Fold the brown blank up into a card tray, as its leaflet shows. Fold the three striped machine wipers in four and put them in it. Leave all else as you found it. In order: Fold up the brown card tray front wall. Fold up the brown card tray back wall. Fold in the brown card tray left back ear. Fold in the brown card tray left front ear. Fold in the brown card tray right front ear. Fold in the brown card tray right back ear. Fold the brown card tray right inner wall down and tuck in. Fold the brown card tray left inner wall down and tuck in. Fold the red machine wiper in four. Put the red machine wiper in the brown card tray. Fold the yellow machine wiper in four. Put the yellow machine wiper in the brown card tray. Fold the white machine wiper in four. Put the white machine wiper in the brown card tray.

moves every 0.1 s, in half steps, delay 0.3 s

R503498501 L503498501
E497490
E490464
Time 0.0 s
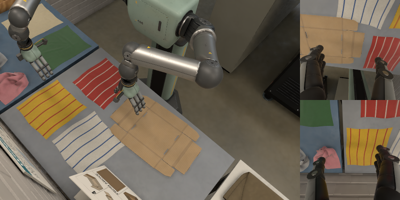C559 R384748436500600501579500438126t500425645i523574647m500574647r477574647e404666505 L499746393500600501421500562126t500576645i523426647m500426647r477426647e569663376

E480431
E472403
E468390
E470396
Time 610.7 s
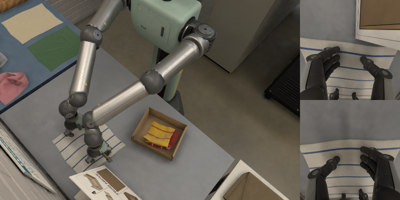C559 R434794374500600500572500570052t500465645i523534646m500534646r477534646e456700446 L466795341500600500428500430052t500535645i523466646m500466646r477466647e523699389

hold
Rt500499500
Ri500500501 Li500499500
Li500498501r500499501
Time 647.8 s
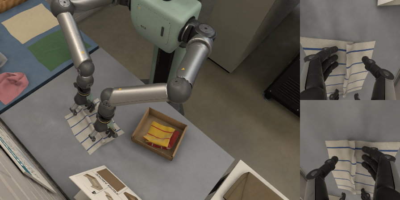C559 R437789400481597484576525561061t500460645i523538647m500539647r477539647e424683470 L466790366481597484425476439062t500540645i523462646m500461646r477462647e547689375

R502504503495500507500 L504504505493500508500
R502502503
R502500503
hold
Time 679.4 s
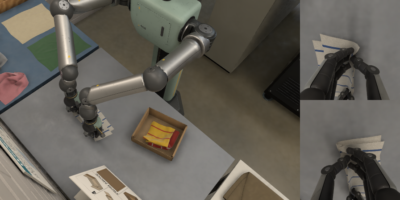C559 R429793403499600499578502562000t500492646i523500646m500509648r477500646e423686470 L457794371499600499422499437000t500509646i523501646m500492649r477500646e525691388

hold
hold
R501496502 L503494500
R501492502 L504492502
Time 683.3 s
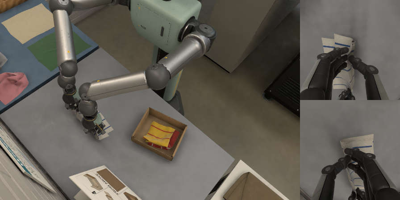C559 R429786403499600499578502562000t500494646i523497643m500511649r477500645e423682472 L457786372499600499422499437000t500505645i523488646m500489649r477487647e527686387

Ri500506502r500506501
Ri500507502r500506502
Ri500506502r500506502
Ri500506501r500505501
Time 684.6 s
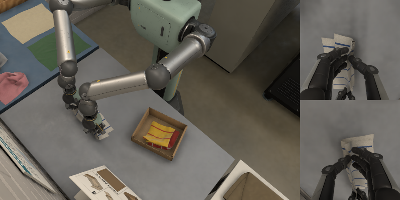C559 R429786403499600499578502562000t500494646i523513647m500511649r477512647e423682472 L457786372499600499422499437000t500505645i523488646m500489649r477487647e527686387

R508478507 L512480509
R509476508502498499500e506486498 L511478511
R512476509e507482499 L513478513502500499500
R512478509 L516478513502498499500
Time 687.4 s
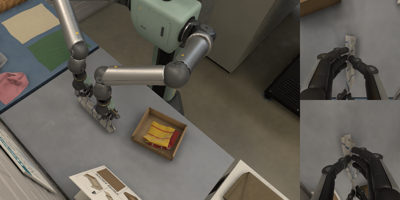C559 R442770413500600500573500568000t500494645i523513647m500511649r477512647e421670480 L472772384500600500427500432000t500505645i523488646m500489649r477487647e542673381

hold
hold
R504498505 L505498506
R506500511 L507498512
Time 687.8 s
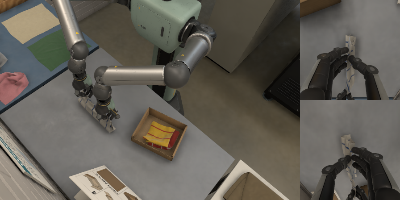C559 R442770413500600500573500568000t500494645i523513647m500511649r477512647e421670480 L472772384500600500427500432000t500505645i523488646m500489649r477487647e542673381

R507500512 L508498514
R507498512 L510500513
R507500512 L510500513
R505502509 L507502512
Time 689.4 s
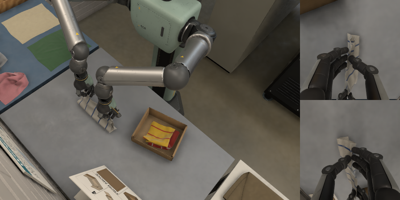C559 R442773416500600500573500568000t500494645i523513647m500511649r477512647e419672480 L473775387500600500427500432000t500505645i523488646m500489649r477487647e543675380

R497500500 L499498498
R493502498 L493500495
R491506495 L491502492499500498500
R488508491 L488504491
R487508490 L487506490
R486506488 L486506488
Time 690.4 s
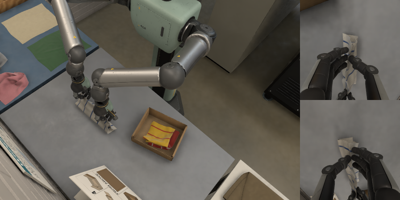C559 R438776413500600500573500568000t500494645i523513647m500511649r477512647e420674479 L469777384500600500427500432000t500505645i523488646m500489649r477487647e539677382

R487512490 L486512488
R487510490 L489512489
R490510490 L491510492
R491510492 L492510493
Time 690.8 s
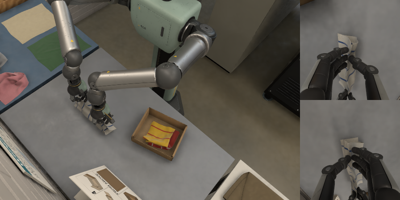C559 R435778410500600500573500568000t500494645i523513647m500511649r477512647e420676477 L466779381501600500427500432000t500505645i523488646m500489649r477487647e535679383

R493510495 L495508494
R495506497 L496506495
R497502500
R500500500 L500500500
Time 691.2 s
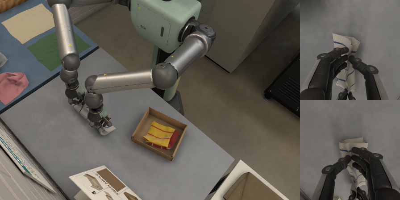C559 R432781408500600500573500568000t500494645i523513647m500511649r477512647e421678475 L463782378500600500427500432000t500505645i523488646m500489649r477487647e532681384

hold
hold
hold
hold
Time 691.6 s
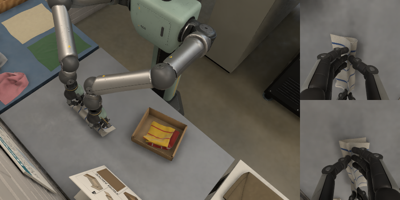C559 R431782407500600500573500568000t500494645i523513647m500511649r477512647e421679475 L462783377500600500427500432000t500505645i523488646m500489649r477487647e532682385

hold
R500500500498500501500 L501500502500500503500
R496502498497500505500 L499502498498500504500
R493502495495500507500 L498504497495500507500
R492504493493500508500 L495504497493500508500
R492506493493500508500e503500495 L496504495493500511500
R491506495492500509500 L495504494493500511500
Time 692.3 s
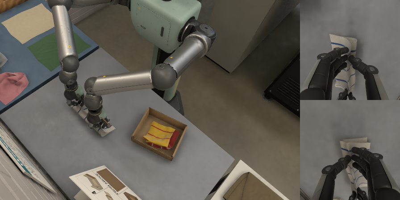C559 R430783407498600499573502568000t500494645i523513647m500511649r477512647e421679475 L462783377499600499427498432000t500505645i523488646m500489649r477487647e532682384

R492504493492500509500 L495504494492500509500
R492504496495500509500 L496506495493500508500
R493504495495500507500 L496504498496500508500
R496502495495500507500 L498502497495500507500
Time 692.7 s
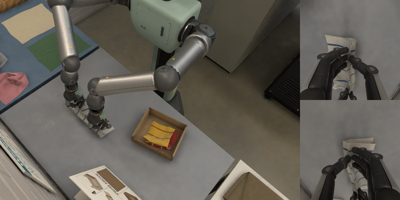C559 R428784405493600494573510568000t500494645i523513647m500511649r477512647e421679475 L461785376492600494427490432000t500505645i523488646m500489649r477487647e535683382

R499500498 L499500498
hold
hold
hold
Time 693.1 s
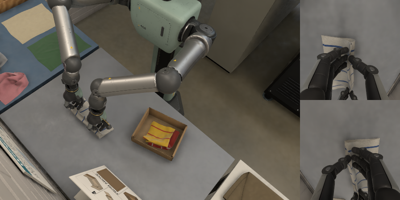C559 R426785403487599490572516567000t500494645i523513647m500511649r477512647e421679475 L459786375487599490428483433000t500505645i523488646m500489649r477487647e537683381

R501502502502500499500 L501502502502500499500
R501506502502500496500 L501504502503500498500
R501508502503500495500 L501506502503500495500
R500508500503500495500 L500508500505500493500
R500510500505500493500 L500510500507500492500
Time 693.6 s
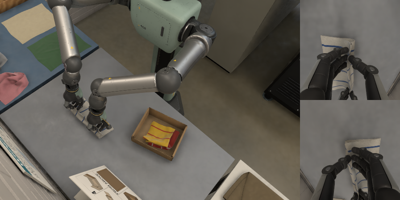C559 R426785403487599490572516567000t500494645i523513647m500511649r477512647e421679475 L459786375487599490428483433000t500505645i523488646m500489649r477487647e536683381

R501510502507500492500 L502510499507500492500
R501510502505500493500 L501508502505500493500
R500510500503500495500 L501506502503500495500
R501508502503500495500 L501506502503500495500
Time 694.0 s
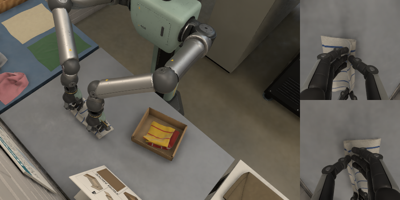C559 R426788403491599493573511568000t500494645i523513647m500511649r477512647e421681474 L459788374492599493427489432000t500505645i523488646m500489649r477487647e533685383

R501504502503500495500 L501504502505500496500
R501502502
L503500500
hold
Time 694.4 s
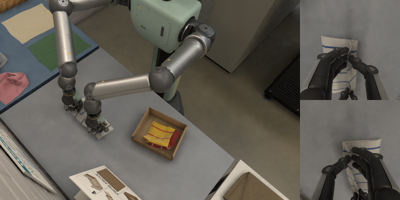C559 R426790403496600497573505568000t500494645i523513647m500511649r477512647e422684472 L459790374496600497427495432000t500505645i523488646m500489649r477487647e530687385

L501498502
Rt500499499i500495500m500497498r500496500 Lt500503500i500503501m500502497r500504500
R500500500502500499500t500491499i500499500m500500497r500499500 L501500502500500497500t500511500i500500501m500498496r500501500
Rt500485499i500503500m500504497r500503500 L500500500t500516500i500496500m500495496r500497500
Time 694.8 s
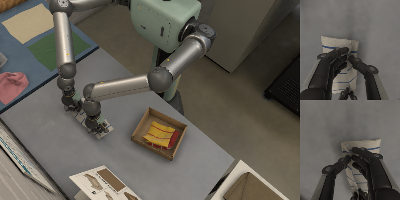C559 R426791403497600498573504568000t500494645i523513647m500511649r477512647e422684472 L459791374497600498427496432000t500505645i523488646m500489649r477487647e529688385

R499502498503500498500t500481499i500508500m500509497r500508500 L499502498502500496500t500521500i500492500m500490497r500492500
R496502498i500511500m500512500r500511500 L498500497t500515500i500489500m500488500r500489500
R496500498502500499500t500489500i500512500m500512501r500512500 L496500498502500499500t500511500i500488500m500488501r500488500
R496498498502500499500t500492501i500511500m500511501r500511500 L498498497502500499500t500507500i500490500m500491502r500490500
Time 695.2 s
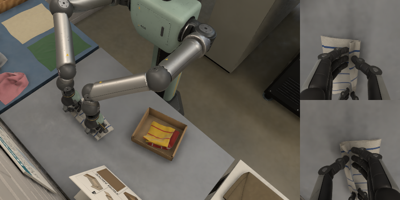C559 R426791403498600498573502568005t500489645i523512647m500511646r477511647e423685471 L458791374498600499427498432006t500512645i523488647m500488646r477488647e528688386

R496498495i500507500 L496498495m500494501r500493500
R496500495 L495498494
R493498495 L495500494
R493498495t500499500 L495500497
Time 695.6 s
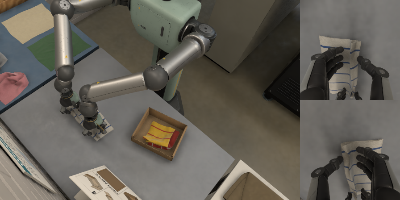C559 R424791402500600500573500568035t500473645i523526647m500525646r477525647e424685470 L457791373500600500427500432036t500528645i523474647m500474646r477475647e526689388

L496498498
hold
hold
L504498502
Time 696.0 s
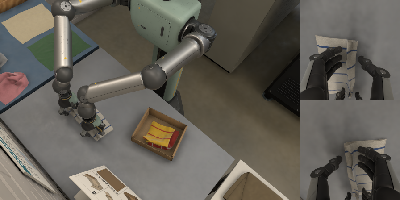C559 R423792401500600500573500568040t500471645i523528647m500528646r477528647e425686468 L456792372500600500427500432040t500530645i523472647m500472646r477472647e523690389

hold
hold
R501494502500500497500t500504500i500496500m500497500r500496500 L501494502500500497500t500497500i500504500m500503500r500504500
R501488502502500496500t500506500i500495500m500493500r500495500 L504488502t500495500i500506500m500505500r500505500
R502486503502500496500i500495500m500495500r500495500 L504486505503500498500r500505500
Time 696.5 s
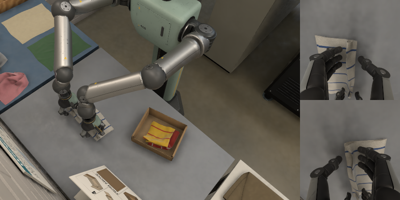C559 R423792401500600500573500568040t500470645i523528647m500528646r477528647e425686468 L456791372500600500427500432040t500530645i523472647m500472646r477472647e523690390

R502488503503500498500t500506500i500495500m500495500r500495500 L505488503503500498500t500495500i500506500m500505500r500505500
R504492505503500498500t500505500i500495500m500495500r500495500 L505492503502500496500t500496500i500505500m500505500r500505500
R505494503502500496500t500503499i500499500m500499500r500498500 L508496504502500496500t500496500
R511496507t500508498i500496499m500496499r500496499 L513498507t500499500m500501500r500501500
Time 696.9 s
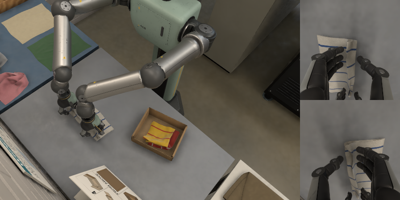C559 R423790401502600501573498568031t500475645i523524647m500524646r477524647e425685468 L456790372502600501427502432033t500526645i523477647m500476646r477476647e522689391

R513498510502500499500t500501500i500498500m500498500r500498500 L516498510t500494498i500504499m500503499r500503499
R513500510t500505498i500497499r500497499 L515498509t500498500i500500499m500501500r500501500
R511502507t500498501i500500501m500500501r500500501 L512500506t500496499i500502499m500502499r500503499
R507506505 L507506505t500501501i500498500m500500501r500500501
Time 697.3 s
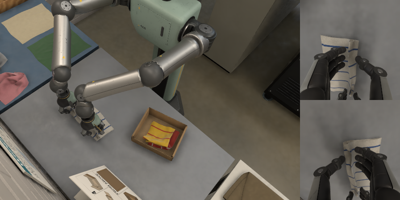C559 R424789401504600503573495568023t500480644i523520647m500520646r477520647e425685468 L457789372504600503427505432025t500522645i523481647m500480646r477480647e522689391

R504510505r500501500 L505510503t500499500i500501500m500501500r500501500
Lt500495498i500503499m500503499r500503499
Ri500500499 Lt500500501i500499501m500500501r500499500
Lm500499501r500499500
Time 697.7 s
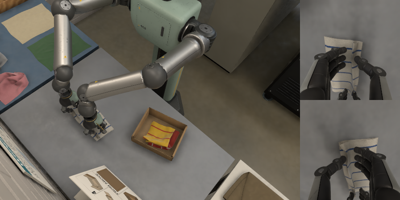C559 R426790403504600503573495568020t500481644i523519647m500519647r477519647e425685469 L459790374504600503427505432020t500519644i523483646m500482646r477482646e524689389

Rm500499500
L501498502
Li500499500
R501500502 L501502502
R501504502 L501504502
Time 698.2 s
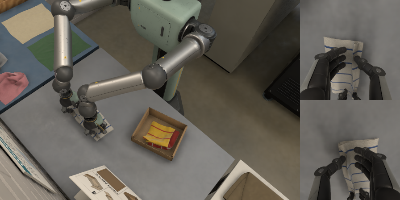C559 R426791403504600503573495568022t500480645i523519646m500519647r477519646e424686469 L459791374504600503427505432020t500520645i523482647m500482647r477482646e524689389

R503506500 L501506502
R502506499498500501500 L501508502501500502500
R500508500 L501508502
R501508502 L502506499
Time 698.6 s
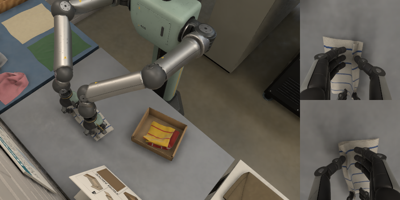C559 R426791403504600503573494568021t500480645i523519646m500518647r477519646e424686469 L459791374504600503427505432021t500520645i523481647m500482647r477482646e523690390

hold
L501500502
hold
hold
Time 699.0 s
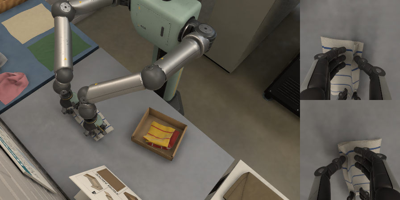C559 R426793403504600503573495568021t500480645i523519646m500518647r477519646e424687468 L458793373504600503427505432021t500520645i523481647m500482647r477482646e523691389

R501500502
hold
R502502503 L503500500
R502502503 L503502500
R501502502 L502504503
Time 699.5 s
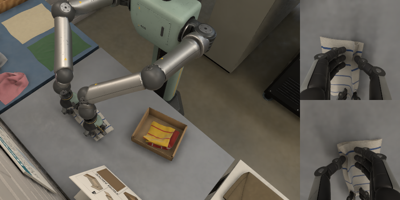C559 R426793403504600503573495568021t500480645i523519646m500518647r477519646e424688468 L458793373504600503427505432021t500520645i523481647m500482647r477482646e523691390

R501502502
R501504502 L504502502
L504502502
hold
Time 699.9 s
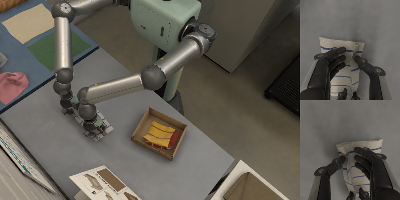C559 R426794403504600503573495568021t500480645i523519646m500518647r477519646e424688468 L458794373504600503427505432021t500520645i523481647m500482647r477482646e523692390

hold
Rt500495500i500503500m500504499r500503500 L500500500t500503500i500497500m500497500r500497501
R500504500t500490500i500507500m500507499r500507500 L499502498t500508500i500494500m500494500r500493501
R498504497t500485500i500510500m500511500r500510500 L498502497t500513499i500491499m500491499r500490500
R495502497t500480500i500513500m500512500r500512500 L496502495t500518500i500489500m500489500r500489500
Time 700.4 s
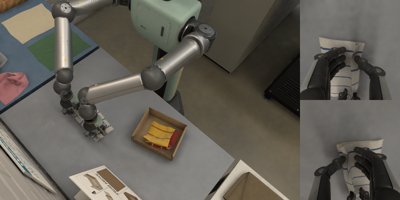C559 R425794402504600502573496568020t500481645i523519646m500518647r477519646e424688468 L458794373503600503427505432021t500520645i523481647m500482647r477482646e523692390

R495502497t500480500i500513500 L496502495t500518499i500490500m500490500r500490500
R495504497t500483500i500511500 L495502497t500516499r500494500
R495504497i500504500m500502500 L496502498i500497500
Rt500494501m500499500r500499500 L499502498t500507500
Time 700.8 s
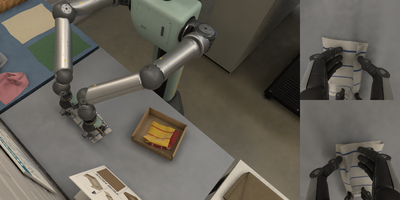C559 R425794402504600502573496568043t500469644i523529646m500529646r477530646e425689468 L457795372503600503427505432041t500531644i523472647m500472647r477472647e522693391

R500502500t500508501i500495500m500496500r500496500 Lt500498501i500502500m500503500r500503500
Rt500516499i500492499m500493499r500493499 L500502500t500488500i500505499m500506499r500506499
Rt500520497i500491499m500492498r500492498 Lt500482498i500508498m500509498r500509498
Ri500492499m500493499r500493499 Lt500482497i500508498m500508498r500508498
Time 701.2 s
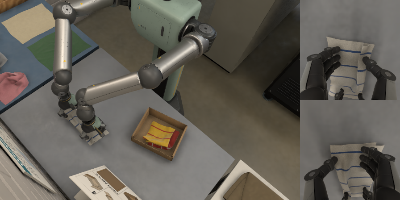C559 R423794401503600502573496568056t500459644i523535646m500532646r477532646e426689467 L456795372503600503427504432057t500542643i523467647m500467647r477468647e520694392

Rt500508499i500495500r500495500 L505502503t500488498i500506499m500506499r500506499
Rt500502501m500497501 Lt500495500i500504500
Rt500499502i500498501 Lt500500502i500502501m500502501r500502501
Rt500498502 Lt500502502
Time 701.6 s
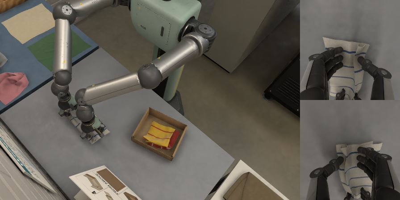C559 R423795401504600502573496568030t500477642i523527645m500524645r477524645e426689467 L456795371503600503427504432033t500526642i523475645m500476645r477476645e520694392

Rt500497502r500499501 Lt500503502i500501501
Rt500497502m500500501r500500501 Lt500504502i500500501m500500501r500500501
R501502502500500503500t500490502i500506501m500508501r500507501 L503500500498500501500t500509502i500493501m500493501r500493501
R501502502498500504500t500481502i500516501m500518501r500517501 L504500502498500504500t500517502i500483501m500482501r500482501
R503502500497500502500t500477501i500520500m500522500r500522500 L504500502498500504500t500521501i500478500m500478500r500477500
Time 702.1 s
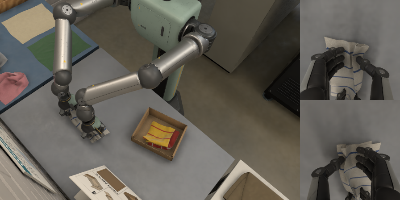C559 R423795401504600503573495568027t500477643i523525646m500522646r477522646e426689467 L456795372503600503427505432029t500524643i523477646m500478646r477478646e520694392

R504502502t500478501i500519500m500520500 Lt500520501i500480500m500482500
R504502505498500501500t500482500i500515500m500515499 L504502502t500517499i500484499
Rt500485499i500511500 L504500505t500507500i500489499
R504502502i500509500r500502500 Lt500501500r500497500
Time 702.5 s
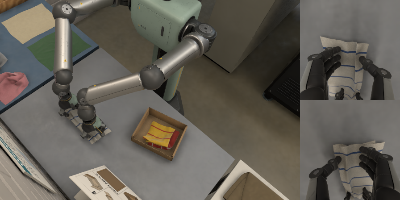C559 R423794401502600501573498568053t500465645i523535647m500535647r477535647e425689467 L456795372501600502427502432053t500535645i523465647m500465647r477465647e522693390

R504500502t500500499m500501500 L505498503
R504494502t500504500i500503500m500497500 L504494502i500503500m500499500
R502488503t500505501i500501500m500496500 L503488500i500505501
R502484503t500504501i500497500 L501482502r500501500
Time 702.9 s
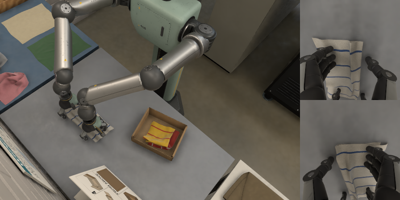C559 R424794401501600501573499568084t500448645i523549646m500549646r477545646e425688468 L456795372502600502427502432077t500549645i523450646m500455647r477455647e522693390

R502482503500500500500i500495500 L502480503
R501482502i500494500 L504482502i500502500
R501484502 L503484500
R503490500
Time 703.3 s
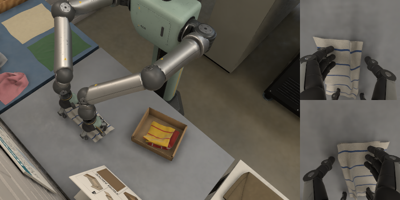C559 R424793401501600501573499568077t500452645i523551646m500547646r477545647e424687469 L457793372501600502427502432076t500548645i523453647m500454647r477454647e523691390

hold
hold
R501484502 L505478503i500501500
R501470504 L507458505t500497500i500504500m500504500r500504500
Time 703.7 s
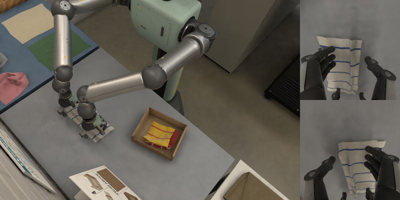C559 R424790401501600501573498568076t500453645i523546646m500546646r477545647e424686469 L457790372501600502427502432076t500548645i523454647m500454647r477455647e524690389

R501462507 L507458505498494501500t500493500i500508500m500507500r500508500
R500462510 L505472506498486501500t500490500i500510500m500510500r500511500
R499466511 L503482508500482500500t500489500i500511500m500512500r500511500
R494470515 L503484508500478500500t500490500i500505500m500505500r500505500
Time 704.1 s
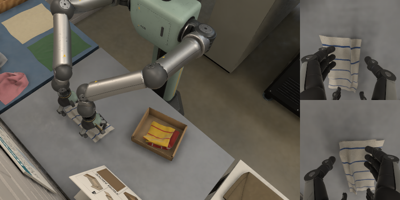C559 R424787401501600501573498568076t500453645i523546646m500546646r477545647e424684470 L457786372501600502427502432075t500547645i523455647m500455647r477455647e525687389

R490470523501502502500 L502484509500476500500t500495500i500505500m500505500r500504500
R488472530 L501484512500474500500t500499500i500501500m500501500r500501500
R484474538498502501500 L501486514500474500500t500496499i500504499m500504499r500504499
R481476543498504501500 L500488516498472501500t500498500i500501500m500502500r500501500
